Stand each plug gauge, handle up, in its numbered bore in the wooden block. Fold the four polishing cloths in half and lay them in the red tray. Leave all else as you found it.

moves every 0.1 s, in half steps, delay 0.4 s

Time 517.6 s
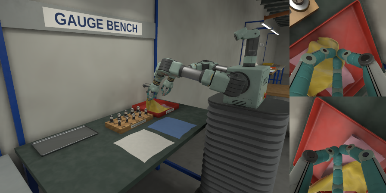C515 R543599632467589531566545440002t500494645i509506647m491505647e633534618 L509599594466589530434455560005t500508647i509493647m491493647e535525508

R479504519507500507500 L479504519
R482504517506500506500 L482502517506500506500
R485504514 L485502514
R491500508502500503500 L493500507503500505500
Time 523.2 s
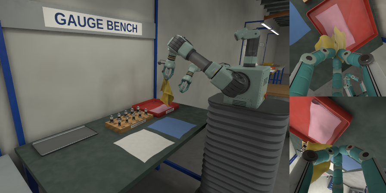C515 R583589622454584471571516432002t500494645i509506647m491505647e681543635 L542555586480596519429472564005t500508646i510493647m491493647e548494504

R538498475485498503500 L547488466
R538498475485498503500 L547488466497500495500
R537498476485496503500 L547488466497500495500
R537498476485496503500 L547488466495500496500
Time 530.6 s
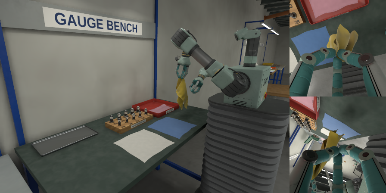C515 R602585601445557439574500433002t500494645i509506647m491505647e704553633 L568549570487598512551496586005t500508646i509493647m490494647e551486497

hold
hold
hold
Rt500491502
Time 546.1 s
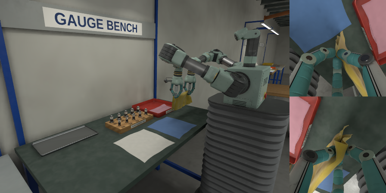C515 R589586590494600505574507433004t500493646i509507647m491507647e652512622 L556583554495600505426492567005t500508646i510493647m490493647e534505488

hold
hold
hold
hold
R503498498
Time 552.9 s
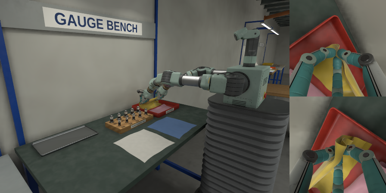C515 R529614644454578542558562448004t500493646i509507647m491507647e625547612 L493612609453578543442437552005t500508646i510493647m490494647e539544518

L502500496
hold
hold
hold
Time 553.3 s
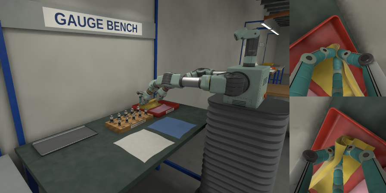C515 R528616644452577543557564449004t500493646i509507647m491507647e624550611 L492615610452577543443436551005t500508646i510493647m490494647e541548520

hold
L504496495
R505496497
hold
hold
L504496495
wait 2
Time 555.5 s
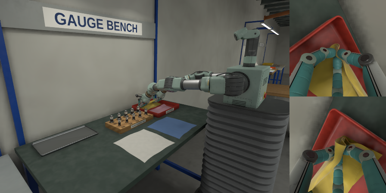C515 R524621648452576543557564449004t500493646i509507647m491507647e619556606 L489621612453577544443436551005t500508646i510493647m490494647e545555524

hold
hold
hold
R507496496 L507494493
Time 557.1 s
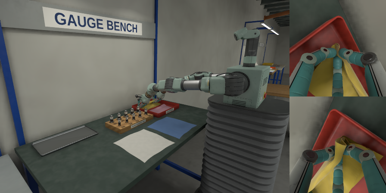C515 R523622648452576543557565449004t500493646i509507647m491507647e618557604 L488622613452576544443435551006t500511646i510494647m491494647e546556525

Lt500515500
Lt500512500
hold
hold
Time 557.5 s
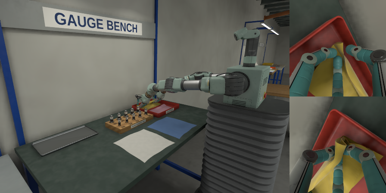C515 R523622648452576543557565449004t500493646i509507647m491507647e618557604 L488622613452576544443435551016t500528646i509495647m491495647e546556525

hold
hold
Rt500492498
hold
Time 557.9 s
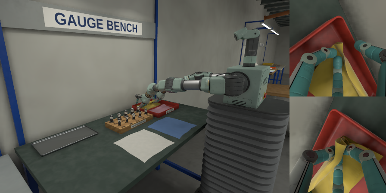C515 R523622648452576543557565449004t500493646i509507647m491507647e618557604 L489622613452576544443435551027t500544647i509495647m491495647e546556525

Rt500491499
Rt500487502
Rt500485502
Rt500485502
Rt500485501
Rt500484500
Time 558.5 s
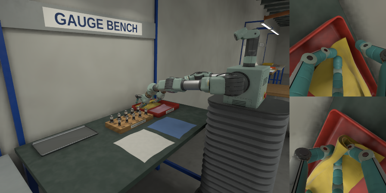C515 R523622648452576543557565449007t500485644i509505647m491505647e618557604 L489622613452576544443435551027t500545647i509495647m491495647e546556525

hold
hold
hold
hold
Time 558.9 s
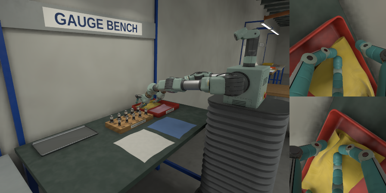C515 R523622648452576543557565449019t500467647i509505647m491505647e618557604 L489622613452576544443435551027t500545647i509495647m491495647e546556525

R508488495 L507488493
R511478491499500498500 L511478491
R516462487 L515460486499500498500
R518450481498500497500 L520446480498500497500
R524442475498500497500 L525438472
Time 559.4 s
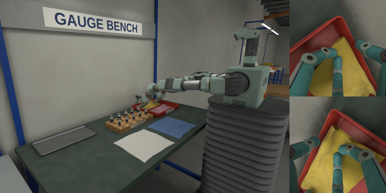C515 R523622648452576543557565449027t500455647i509505647m491505647e618557604 L489622613452576544443435551027t500545647i509495647m491495647e546556525

R530440469497500495500 L530438466495500496500
R537444461493500493500 L536444457493500493500
R544448454491500489500 L542448448491500489500
R555452442488500486500e525438520 L554452436488500486500
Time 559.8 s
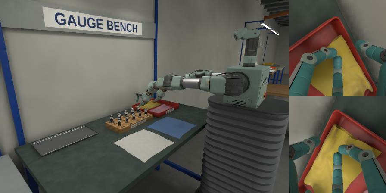C515 R525616647453577542557564449027t500455647i509505647m491505647e620553607 L490616611453577543443436552027t500545647i509495647m491495647e543552522

R564454429486500483500 L565454424485500484500e477428450
R573456418483502482500 L574458413483500482500
R578460411482500480500 L580460407482500480500
R579462409482500480500 L580464404482500480500
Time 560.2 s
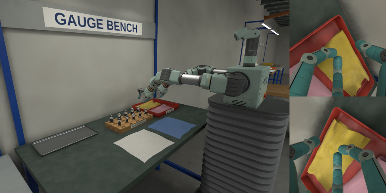C515 R530608641456580540560560446027t500455647i509505647m491505647e625544612 L496608605456580540440440554027t500545647i509495647m491495647e537541515

R581466408482500480500 L580466404482500480500
R579464409482500480500 L580466404482500480500
R578466408482500480500 L579466402482500480500
R576466404482500480500 L578468401482500480500
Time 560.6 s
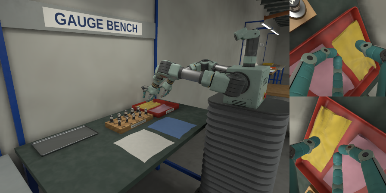C515 R540602630462586534564551442027t500455647i509505647m491505647e630532616 L505602593462586535436449558027t500545647i509495647m491495647e533528506

R571472401482500480500 L574470398481500482500
R564478393483500482500 L566478392482500480500
R553486388483500482500 L556486384483500482500
R540498378487500484500 L542498374485500484500
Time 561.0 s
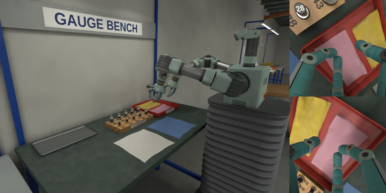C515 R553597615472592526569538438027t500455647i509505647m491505647e636524618 L518597578472592527431461562027t500545647i509495647m491495647e530520495

R528506371487500484500 L530508368486500485500e486494409
R519514365488500486500 L521514364487500487500
R515518366487500487500 L515518363490500488500
R513522367488500489500 L514522364490500488500
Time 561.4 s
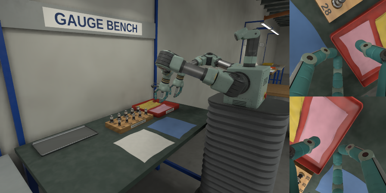C515 R564594596482597516572524435027t500455647i509505647m491505647e637519617 L530594558482597517428475565027t500545647i509495647m491495647e529514484

R511524368488500489500 L513524367490500488500
R510532374490500488500 L512530372488500489500e496540395
R510540381491498489500 L512540380488500489500e497550401
R508550392492498491500 L508550389489498491500e498568406
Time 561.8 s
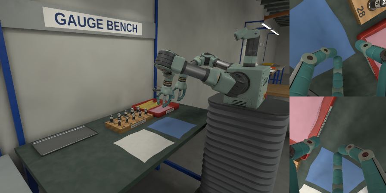C515 R567596578489599511573516434027t500455647i509505647m491505647e629519611 L533596539488599511427484566027t500545647i509495647m491495647e527514468

R506554403492496491500 L508556399492496491500e502568412
R503554417493496493500 L503554414493496493500e505566427
R503550431494496494500 L503550428494496494500e507558438
R504538452 L502538448495498496500e506546458
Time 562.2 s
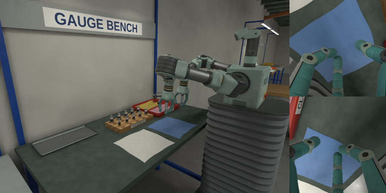C515 R569602555496600505574506433027t500455647i509505647m491505647e619523603 L535602516495600505426493567027t500545647i509495647m491495647e526519450

R505528468 L504526466
R503514483497500499500 L503512483
hold
L503500498
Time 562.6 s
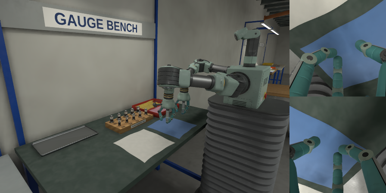C515 R569611541500600501576501435027t500455647i509505647m491505647e611531595 L535611502500600501424499565027t500545647i509495647m491495647e526529436

hold
hold
hold
L503498501
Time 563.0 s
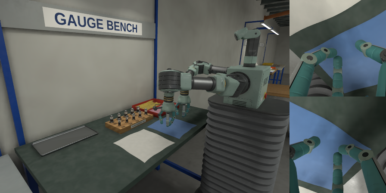C515 R569613538501600500576499435027t500455647i509505647m491505647e609534593 L536614499500600500424500565027t500545647i509495647m491495647e527533432

R502498503 L501498504
hold
L501498504
hold
R503498501
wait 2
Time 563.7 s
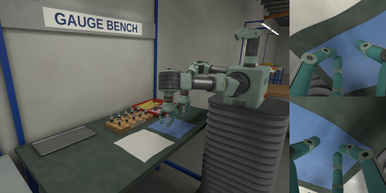C515 R569613538501600500576499435027t500455647i509505647m491505647e609534593 L535614499500600500424500565027t500545647i509495647m491495647e527533432

Lt500508500
hold
hold
hold
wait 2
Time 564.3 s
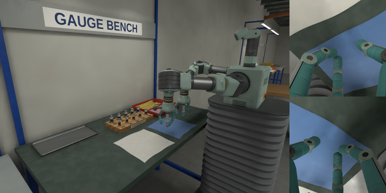C515 R569614539501600500576499435027t500455647i509505647m491505647e609534593 L535614499500600500424500565030t500549647i509495647m491495647e527533433

hold
hold
hold
Rt500492500
hold
Rt500494500
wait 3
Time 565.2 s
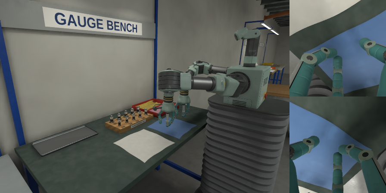C515 R569614539501600500576499435028t500454647i509505647m491505647e609534593 L535614499500600500424500565032t500552647i509495647m491495647e527533433

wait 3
R503504501 L504504499
R504512502 L506512501
R506524501 L506524501
R507532503 L507532503
R507538503 L505536504500500500500
R507538503 L507536503
R507532503 L506528501
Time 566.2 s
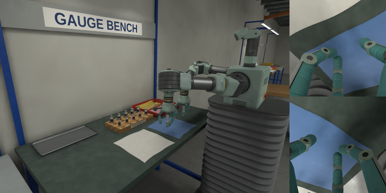C515 R569614539501600500576499435032t500448647i509505647m491505647e609535593 L535615499500600500424500565032t500552647i509495647m491495647e527534433

R506524501 L506520501
R504514502 L504514499
R503510501 L503510501
R503508501 L503508501
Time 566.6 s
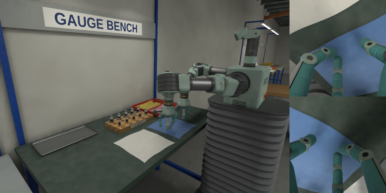C515 R569619539501600500576499435032t500448647i509505647m491505647e608539593 L536620500500600500424500565032t500552647i509495647m491495647e526536435

R504510499 L503508501
R504508499 L503508501
R504508499 L503508501
hold
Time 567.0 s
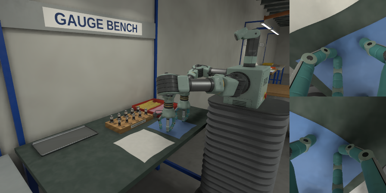C515 R569624539501600500576499435032t500448647i509505647m491505647e608541593 L536624500500600500424500565032t500552647i509495647m491495647e525538436

hold
hold
Rm500501500 Lt500489500
Lt500482500
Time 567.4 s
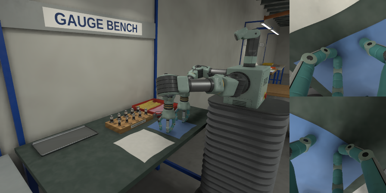C515 R570625539501600500576499435032t500448647i509505647m491505647e608543593 L536625500500600500424500565032t500552647i509495646m491495646e525539436

hold
hold
Lt500493499
hold
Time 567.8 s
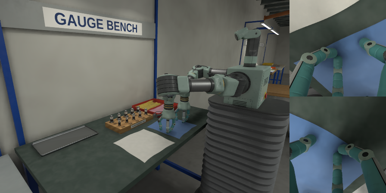C515 R570625539501600500576499435031t500448647i509504646m491504646e608543593 L536626500500600500424500565031t500551647i509495646m491495646e525539436

hold
hold
hold
Rt500518500
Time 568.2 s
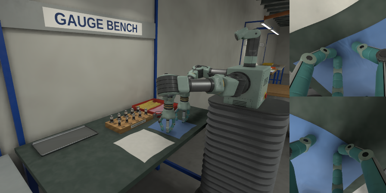C515 R570625539501600500576499435031t500448647i508504646m491504646e608543593 L536625500500600500424500565022t500537647i509494646m492495646e525539436

hold
hold
hold
hold
hold
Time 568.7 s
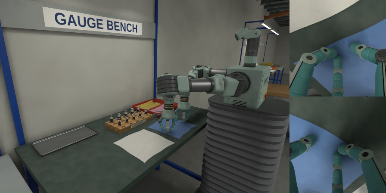C515 R570625539501600500576499435029t500451647i509505646m491504646e608543593 L536626500500600500424500565020t500535646i509495646m492496646e525539436

hold
hold
hold
Lt500516500
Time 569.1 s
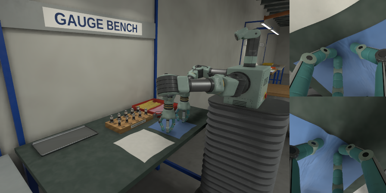C515 R570625539500600500576500435022t500463647i508505647m491505646e608543593 L536626500500600500424500565020t500535646i509495646m492496646e525539436

hold
hold
hold
hold
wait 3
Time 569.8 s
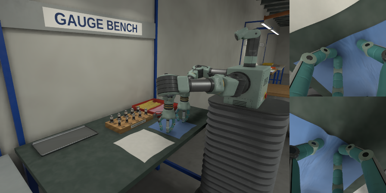C515 R570625539500600500576500435022t500463647i509505647m491505646e608543593 L536626500500600500424500565030t500549647i509495646m492496646e525539436

hold
Rt500487499
hold
Rt500488500
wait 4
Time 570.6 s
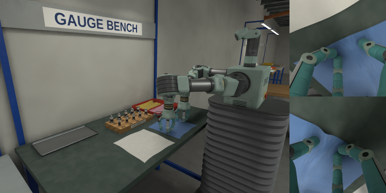C515 R570625539501600500576499435029t500452646i508505646m491504646e608543593 L536626500500600500424500565031t500550646i509495646m492496646e525539436

hold
hold
L503502501499500498500
R501502502499500498500 L503502501498500497500
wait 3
Lt500489500
Lt500485500
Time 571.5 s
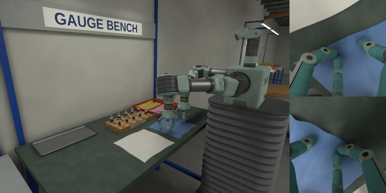C515 R570625539501600500576499435030t500450647i509505646m491504646e608543593 L536626500501600500424501565031t500550646i509495646m492496646e525539436

hold
L503502498
hold
hold
